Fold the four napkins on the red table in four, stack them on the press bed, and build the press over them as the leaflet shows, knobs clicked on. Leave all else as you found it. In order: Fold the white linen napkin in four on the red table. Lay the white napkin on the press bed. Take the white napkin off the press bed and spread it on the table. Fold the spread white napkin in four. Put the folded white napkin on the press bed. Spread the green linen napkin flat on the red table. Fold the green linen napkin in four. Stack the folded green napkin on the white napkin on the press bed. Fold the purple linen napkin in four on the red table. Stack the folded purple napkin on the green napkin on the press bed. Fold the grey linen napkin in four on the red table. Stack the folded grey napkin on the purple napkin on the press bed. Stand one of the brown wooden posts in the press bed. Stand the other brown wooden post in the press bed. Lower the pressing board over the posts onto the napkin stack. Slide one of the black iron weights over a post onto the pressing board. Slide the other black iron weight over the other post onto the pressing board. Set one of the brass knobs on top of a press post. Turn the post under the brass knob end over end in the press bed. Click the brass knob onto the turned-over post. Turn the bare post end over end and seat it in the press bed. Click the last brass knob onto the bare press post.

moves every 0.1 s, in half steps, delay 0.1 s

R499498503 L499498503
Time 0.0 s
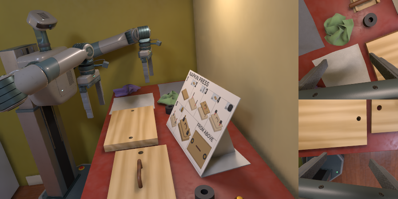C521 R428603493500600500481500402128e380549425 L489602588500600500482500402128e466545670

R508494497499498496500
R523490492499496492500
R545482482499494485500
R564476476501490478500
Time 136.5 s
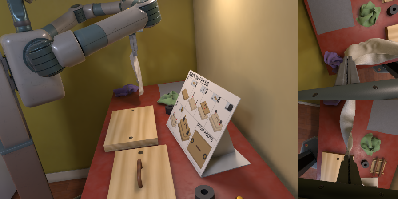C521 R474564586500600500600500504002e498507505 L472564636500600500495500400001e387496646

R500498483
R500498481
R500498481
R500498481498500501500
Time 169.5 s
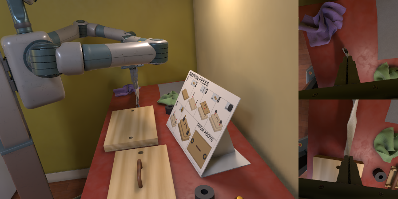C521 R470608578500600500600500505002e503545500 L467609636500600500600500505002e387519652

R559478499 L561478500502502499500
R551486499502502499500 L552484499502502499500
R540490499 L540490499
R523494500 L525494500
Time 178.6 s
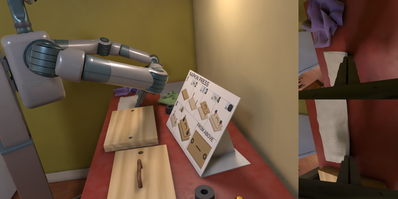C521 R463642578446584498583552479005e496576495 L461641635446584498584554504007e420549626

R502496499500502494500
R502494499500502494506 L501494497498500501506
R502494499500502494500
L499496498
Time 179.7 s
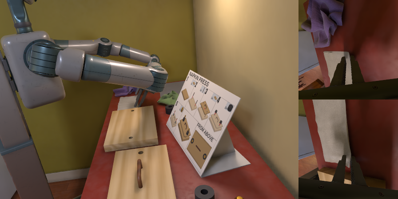C521 R464641578450586498584549477014e497575495 L462641635445584497584555503014e421550625

hold
L497498499
L497498499
hold
R499498498
R508500497499500496500 L506498498501502497500
R516500499499502492500 L516498499502502493500
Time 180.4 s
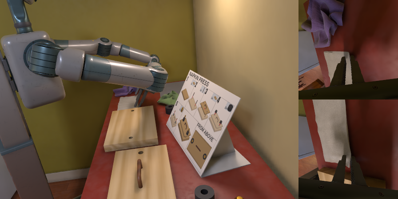C521 R464641578450587498585548477014e497575495 L462641636446584498584554503014e420550625

R527500499500504487500 L527500499502500489500e513496483
R531502498499504484503 L532500500501500485503e509492489
R528500497499506484500 L527498499500500483500e501490502
R520496497497506484503 L519496500500500483503
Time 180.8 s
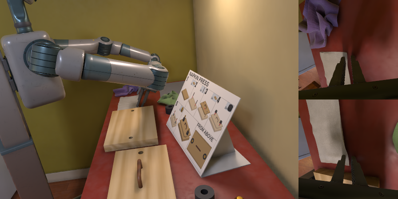C521 R469642578457590498588541475017e498573495 L467641636452588498587548503017e421548625

R513488500497508484500 L511488501500500483500
R506478500497510484504 L506478498500500483504
R504472499497510486500 L504470499501500485500
R501468497498508488500 L503464497501500485500
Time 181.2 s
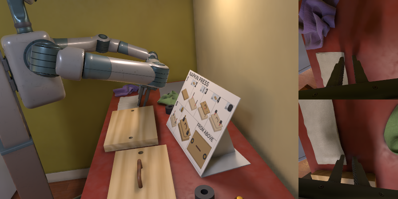C521 R471639578465594499589533470024e499569494 L468639636460592499592540503024e417543631

R504468499497506491500 L501468497501500489500
R502474499497506492500 L499472498499500492500
R499482498 L499482498
hold
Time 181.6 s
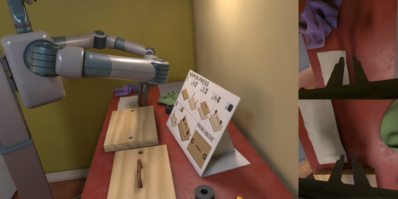C521 R471635578469595499590529466024e500566495 L469635636465594499594535503024e413538635

hold
hold
hold
R496488499499504498504 L489488498501506496504
R494478500496510495508 L477478495499514490508
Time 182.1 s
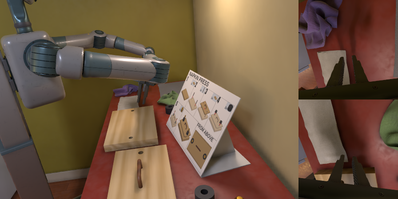C521 R471634578469595499590528466024e500566495 L469634636465594499594535503025e412538635

R490462501492518490500 L462462494499524484500
R484454503489524487505 L452454491497532480505
R482448504488528485500 L448448490497536478500e420442557
R485448505488530485505 L449450488497538478505
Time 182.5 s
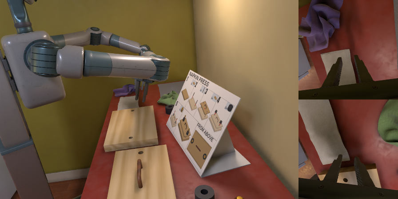C521 R470629579474597497587522456037e501561497 L463629635474597503596526490037e400529645

R487454506488530485500 L451452485497540478500
R488458508489530487504 L452456483497540478504
R488464508489530487500 L454462484497538478500
R491468510489530487504 L456470483497538478505
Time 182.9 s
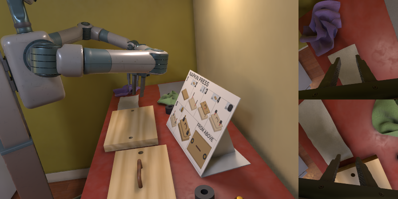C521 R468621580482598495579512440046e500555502 L455621633488599506594513468046e385521653

R493478509489530487500 L457478481495538480500
R493486511490530489500 L459484480495540480500
R494492513492530494500 L461490478497542486500
R493494515494532500504 L461494478501544489503e456494513
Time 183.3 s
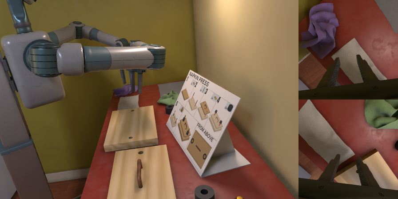C521 R467618582488599491568502427050e498552507 L449618631502600505585501447051e372521658

R491496518496534506500 L462496477502544495500e467494509
R492498520496534508500 L462498477502544495500
R493498522496534508500 L462498475503544497500
R492498526496534508504 L464498474505544496504
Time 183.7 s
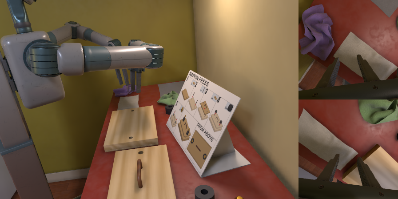C521 R466618586483598491553501415054e496553510 L442618627507600505569498428054e366520660

R491498529496534508500 L465498472505546496500
R491498529496532508500 L467498471503544497500
R493498528496530508500 L471498472503542497500
R495496527498528507500 L474498473503538497500
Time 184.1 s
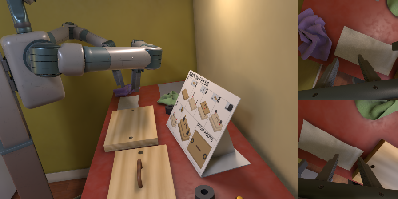C521 R464618591477597492536501407058e494554513 L437618623511599505548499412058e361520661

R495498523498524505500 L480498477503532497500e488498502
R497498516499518504503 L485498482501524497503e494496500
R499498509499512503500 L492498488
R499498503
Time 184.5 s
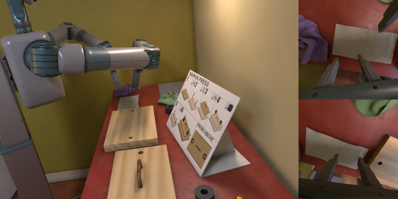C521 R464617595473596494523500403061e493555515 L434618620513599504532500405061e359520661

L499496496500502500500
hold
hold
L499498496
hold
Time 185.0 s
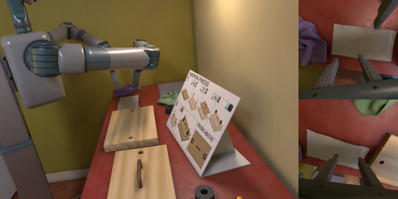C521 R463617595473596494521500402061e493555515 L433618620513599504530499405061e359519661

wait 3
L499498498
hold
L502498499
hold
L501498497
hold
hold
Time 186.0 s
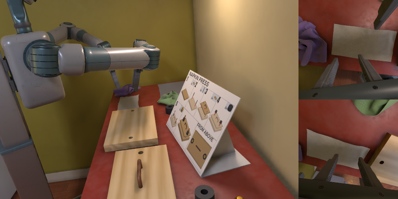C521 R463617595473596494521500402061e493555515 L434618620513599504530499405061e359520661

R496504508501502502500 L503504484500504500500
R493510517501506502497 L507510470500510500497
R490522531499510504500 L512522454500516500500
R490530537499512504497 L515530444501520502500
R488538538499514504500 L516538442501522502500
